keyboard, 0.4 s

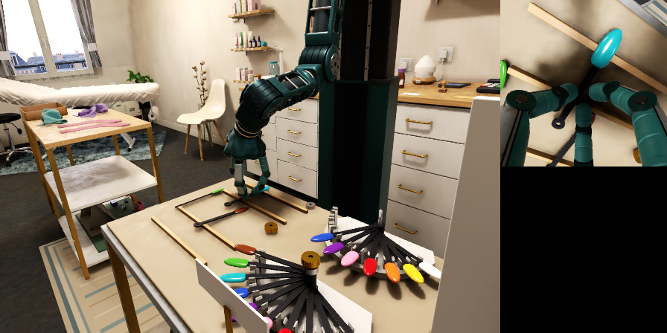R -27 338 722, 0 100 0, 64 0 -77, 15, tips 0 -16 152, 14 8 152, -13 8 152. Base. Camera 377, -2 35 93, 100 6 0

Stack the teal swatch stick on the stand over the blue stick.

> f2 s1
